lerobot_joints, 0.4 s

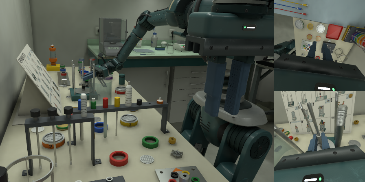R joints 63 82 -126 71 65 52 -155, 432 -564 105, 93 25 -27, 26 -96 0, 15. L joints 100 84 -83 112 -83 106 -65, 363 418 333, 0 1 -100, 100 -6 0, 22. Torso joints 495. Base. Camera 580 661 449, -33 -89 -32, -94 33 5
{"right_j1.pos": 63.4, "right_j2.pos": 82.0, "right_j3.pos": -125.6, "right_j4.pos": 71.2, "right_j5.pos": 64.5, "right_j6.pos": 51.8, "right_j7.pos": -155.1, "right_grip.pos": 13, "left_j1.pos": 99.8, "left_j2.pos": 84.2, "left_j3.pos": -83.1, "left_j4.pos": 111.7, "left_j5.pos": -83.4, "left_j6.pos": 105.5, "left_j7.pos": -64.9, "left_grip.pos": 20, "t1.pos": 494.7, "forward.pos": 0.0, "left.pos": 0.0, "turn_left.pos": 0.0}

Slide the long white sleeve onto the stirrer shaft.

{"right_j1.pos": 62.4, "right_j2.pos": 81.2, "right_j3.pos": -125.7, "right_j4.pos": 70.5, "right_j5.pos": 65.7, "right_j6.pos": 52.1, "right_j7.pos": -155.7, "right_grip.pos": 23, "left_j1.pos": 99.8, "left_j2.pos": 84.0, "left_j3.pos": -83.1, "left_j4.pos": 111.6, "left_j5.pos": -83.4, "left_j6.pos": 105.6, "left_j7.pos": -64.8, "left_grip.pos": 20, "t1.pos": 494.2, "forward.pos": -0.1, "left.pos": -0.2, "turn_left.pos": 0.0}
